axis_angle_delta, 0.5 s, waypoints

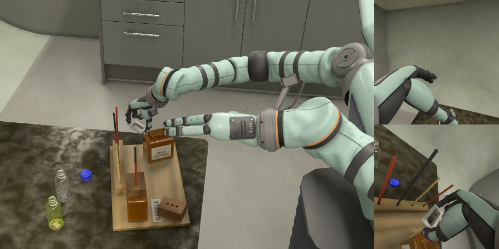R 621 -302 890, 1 1 -100, 85 -53 0, 31, tips 13 14 104, 13 77 106, 5 37 58. L 459 245 1310, 62 -57 -54, -77 -54 -33, 81, tips 13 10 103, 18 -89 104, 3 -89 105. Camera 451 961 1843, 2 -80 -60, -100 -5 3

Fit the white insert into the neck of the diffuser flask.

right position: -2.7 0.3 1.3; rotation: 0.02 0.02 1.00 30.5; gripper: 2.7; thumb: 0.0 0.2 0.0; index: 0.0 -0.2 0.1; middle: 0.0 0.0 0.0
left position: 0.0 0.0 0.0; rotation: 0.84 -0.08 0.54 0.1
